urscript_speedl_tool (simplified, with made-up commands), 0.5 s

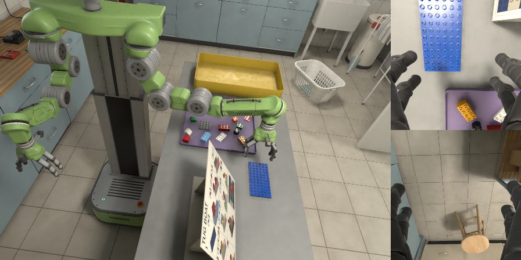R -560 937 649, 0 100 0, 99 0 -10, 126, tips 18 -74 147, 18 74 147, -18 74 147, -18 -74 147. L 360 914 765, -2 99 -16, -99 -1 10, 101, tips 18 59 146, 18 -58 147, -18 -58 147, -18 58 147. Base. Camera 1044, 6 71 70, 100 -8 0

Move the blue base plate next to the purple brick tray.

right: speedl(in_tool([-0.001, 0.001, 0.000, 0.00, 0.00, 0.00]), a=5)
right: rq_move(0)
right: set_thumb([0.000, 0.000, 0.000])
right: set_index([0.000, 0.000, 0.000])
right: set_middle([0.000, 0.000, 0.000])
right: set_ring([0.000, 0.000, 0.000])
left: speedl(in_tool([0.103, -0.063, 0.081, 0.01, 0.05, -0.01]), a=5)
left: rq_move(50)
left: set_thumb([0.000, 0.000, 0.000])
left: set_index([0.000, 0.000, 0.000])
left: set_middle([0.000, 0.000, 0.000])
left: set_ring([0.000, 0.000, 0.000])
set_base([0.000, 0.000, 0.000])
